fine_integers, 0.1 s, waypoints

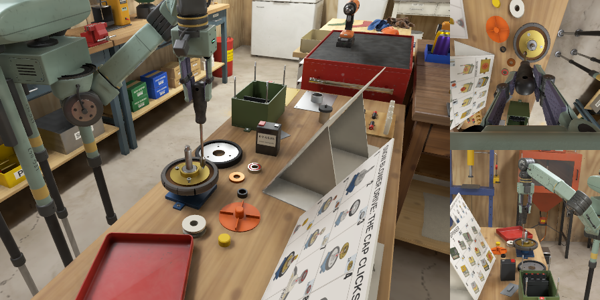R 634 -104 285, 0 6 -100, -100 8 0, 31. Base. Camera 856 -794 570, -20 83 -53, 98 22 -2
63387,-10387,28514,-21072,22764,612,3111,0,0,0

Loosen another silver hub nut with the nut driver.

63361,-10320,28107,-26361,16584,876,2196,10,38,1
